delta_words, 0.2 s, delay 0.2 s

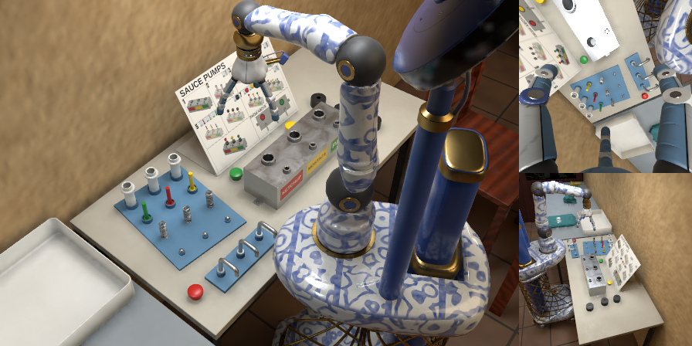R -34 969 1183, 0 100 0, -18 0 -98, 142, tips 0 -82 147, 71 41 147, -71 41 147. Base. Camera 2153, -1 72 69, 100 1 0

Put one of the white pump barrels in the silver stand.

R right 1 away 1 tipaway 0 B510509508
